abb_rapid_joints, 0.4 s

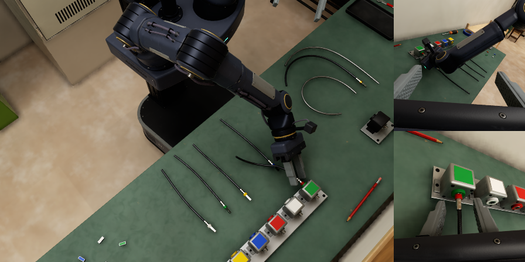R joints -4 62 7 91 56 -56 94, 667 -189 888, 75 -40 -53, -8 -84 53, 41. L joints 2 2 -8 128 73 58 67, 398 94 1149, 39 -89 -24, -85 -45 26, 110. Torso joints 538. Camera 697 -573 1859, -33 28 -90, 74 68 -5
T_ROB_R: MoveAbsJ [-3.9,61.6,6.9,90.6,56.0,-55.5,93.7], vmax, fine, tool0;
T_ROB_R: g_MoveTo 40.5;
T_ROB_L: MoveAbsJ [1.9,2.1,-8.4,127.6,73.0,57.9,66.6], vmax, fine, tool0;
T_ROB_L: g_MoveTo 110.0;
Set_torso [538.0];

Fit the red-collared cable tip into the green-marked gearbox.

T_ROB_R: MoveAbsJ [-6.2,57.5,8.2,96.7,58.2,-58.7,94.6], vmax, fine, tool0;
